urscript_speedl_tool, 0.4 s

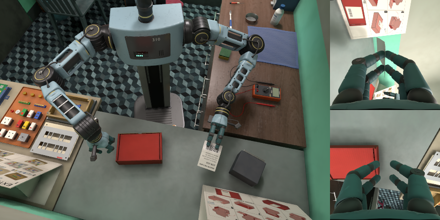R -292 870 286, 0 100 0, -100 0 -3, 21, tips 19 -18 131, 19 18 131, -19 18 131, -19 -18 131. L 177 843 283, -34 19 -92, -7 -98 -17, 0, tips 18 5 131, 19 -6 130, -19 -6 130, -19 5 131. Base. Camera 1834, -3 88 47, 100 3 0

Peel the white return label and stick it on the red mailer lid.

speedl(in_tool([0.043, -0.017, 0.042, 0.00, 0.00, 0.02]), a=5) # right
rq_move(207) # right
set_thumb([0.000, 0.000, 0.000]) # right
set_index([0.000, 0.000, 0.000]) # right
set_middle([0.000, 0.000, 0.000]) # right
set_ring([0.000, 0.000, 0.000]) # right
speedl(in_tool([-0.220, 0.007, 0.034, 0.09, 0.22, -0.07]), a=5) # left
rq_move(255) # left
set_thumb([0.000, 0.000, 0.000]) # left
set_index([0.000, 0.000, 0.000]) # left
set_middle([0.000, 0.000, 0.000]) # left
set_ring([0.000, 0.000, 0.000]) # left
set_base([0.000, 0.000, 0.000])
